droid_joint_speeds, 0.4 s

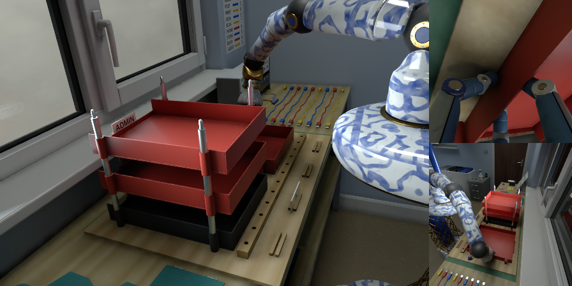R joints 30 80 -16 48 35 70 -142, 556 -276 28, 0 36 -93, -1 93 36, 9, tips 0 -13 147, 10 6 147, -12 7 146. Torso joints 585. Base. Camera 152 784 519, 41 -81 -42, -90 -42 -8

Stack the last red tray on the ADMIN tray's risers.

[0.00, 0.00, 0.00, 0.00, 0.00, 0.00, 0.00, 1.00, 0.000, -0.004, 0.000, -0.009, -0.005, 0.000, 0.013, -0.009, 0.001, 0.000, 0.000, 0.000, 0.000]
